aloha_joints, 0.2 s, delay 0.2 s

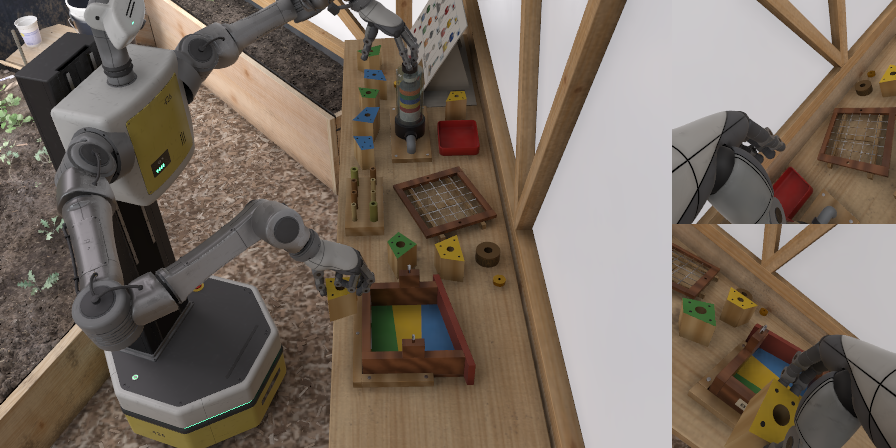R joints 58 65 -46 115 66 -71 38, 668 -241 157, -2 1 -100, 92 40 -1, 55, tips 12 13 134, 26 84 135, 7 83 135, -11 47 60. L joints 50 80 -14 127 78 -95 52, 564 369 312, 0 0 -100, -100 0 0, 104, tips 9 10 133, 25 -112 135, 6 -113 135, -11 -113 131. Torso joints 645. Base. Camera 1085 -1140 1268, -31 66 -69, 93 36 -7
[0.870, 1.396, -0.250, 2.208, 1.358, -1.666, 0.911, 1.00, 0.009, 0.010, 0.133, 0.025, -0.112, 0.135, 0.006, -0.113, 0.135, -0.011, -0.113, 0.131, 1.012, 1.134, -0.804, 2.012, 1.152, -1.236, 0.666, 0.53, 0.012, 0.013, 0.134, 0.026, 0.084, 0.135, 0.007, 0.083, 0.135, -0.011, 0.047, 0.060, 0.645, 0.000, 0.000, 0.000]

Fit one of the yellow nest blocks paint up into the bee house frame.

[0.867, 1.399, -0.246, 2.212, 1.360, -1.665, 0.913, 1.00, 0.009, 0.010, 0.133, 0.025, -0.112, 0.135, 0.006, -0.113, 0.135, -0.011, -0.113, 0.131, 1.169, 0.862, -0.905, 1.687, 1.054, -1.260, 0.652, 0.39, 0.013, 0.036, 0.130, 0.025, 0.072, 0.134, 0.006, 0.072, 0.132, -0.011, 0.046, 0.061, 0.645, 0.000, 0.000, 0.000]
